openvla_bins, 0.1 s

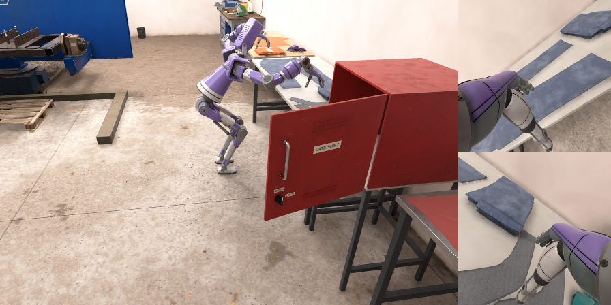R 643 -507 2477, 0 87 50, 99 -7 11, 96, tips 15 -12 123, 21 106 124, 4 106 125, -13 107 122. L 312 -979 3042, 0 87 50, -99 6 -11, 96, tips 15 12 123, 21 -106 124, 4 -106 125, -13 -107 122. Base. Camera 1742, 0 -87 -50

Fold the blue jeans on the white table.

128 128 128 128 128 128 255 128 128 128 128 128 128 128 128 128 128 128 128 131 129 131 128 128 128 255 128 128 128 128 128 128 128 128 128 128 128 128 128 128 128
